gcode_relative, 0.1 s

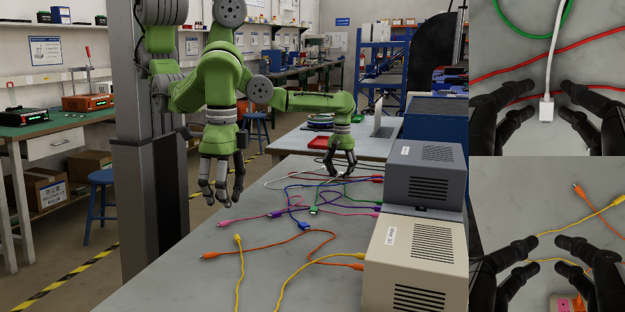R 359 -438 191, 0 0 -100, 0 100 0, 18, tips 18 -17 147, 18 17 147, -18 17 147, -18 -17 147. L 430 388 17, 0 -1 -100, -99 11 0, 29, tips 18 23 147, 18 -22 147, -18 -22 147, -18 22 147. Base. Camera 723 -1170 487, -40 88 -25, 91 41 -2

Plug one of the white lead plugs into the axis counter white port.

T1 G91 G1 X0.0 Y0.0 Z0.0 A0.0 B0.0 C0.0 S17.8
T2 G91 G1 X-0.1 Y-1.7 Z-1.1 A0.0 B0.0 C0.0 S28.9
